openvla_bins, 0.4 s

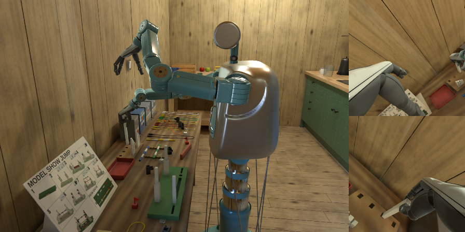R -310 60 1673, 1 95 30, -99 -3 13, 1, tips 16 36 123, 16 59 125, 7 44 67. L -215 -211 1277, 1 95 30, 99 3 -14, 96, tips 15 12 123, 21 -106 124, 4 -106 125. Base. Camera 725, -1 -95 -30

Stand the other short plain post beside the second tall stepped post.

128 126 128 128 128 128 0 128 128 128 128 128 128 128 128 125 128 128 128 128 128 128 255 128 128 128 128 128 128 128 128 128 128 128 128
